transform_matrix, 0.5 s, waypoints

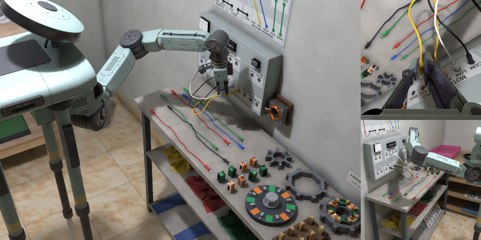R 758 -112 195, 17 -1 -98, 59 80 10, 10. Base. Camera -186 -1264 1223, 42 66 -62, 85 -53 1
matrix: -0.792 0.586 0.175 0.758 0.594 0.805 -0.008 -0.112 -0.145 0.097 -0.985 0.195; gripper: 0.010
base: 0.000 0.000 0.000

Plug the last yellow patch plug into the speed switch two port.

matrix: -0.979 0.140 0.148 0.782 0.141 0.990 -0.005 -0.037 -0.147 0.017 -0.989 0.264; gripper: 0.000
